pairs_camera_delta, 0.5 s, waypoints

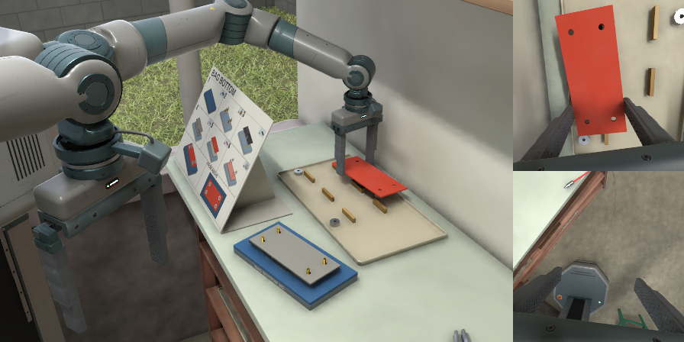R -165 138 694, 5 87 50, -56 44 -70, 128. L 261 -16 1513, 5 86 51, -87 29 -40, 85. Camera 809, -5 -86 -50

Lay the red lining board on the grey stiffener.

R: position x=+0 y=+0 z=+0 | L: position x=-62 y=-19 z=-101 rotation rx=-0.3 ry=-0.2 rz=-0.2 grip=-6
